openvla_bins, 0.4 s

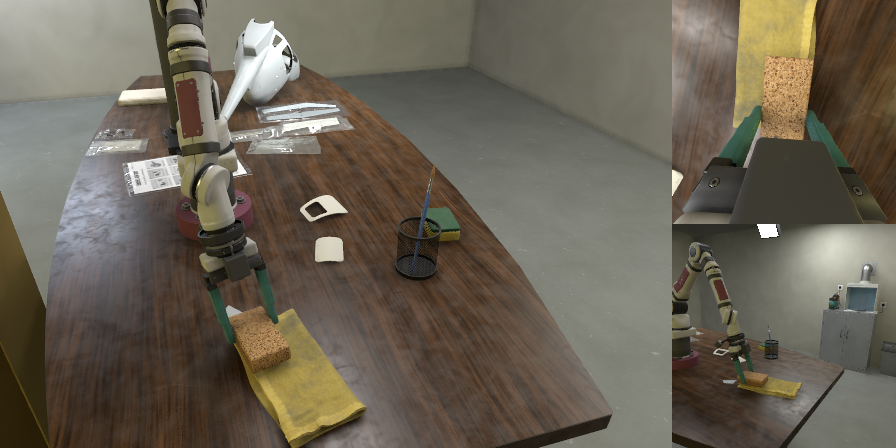R -135 163 815, 22 92 33, -86 34 -39, 63. Camera 603, 0 -86 -52

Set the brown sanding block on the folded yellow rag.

126 133 132 128 128 128 181
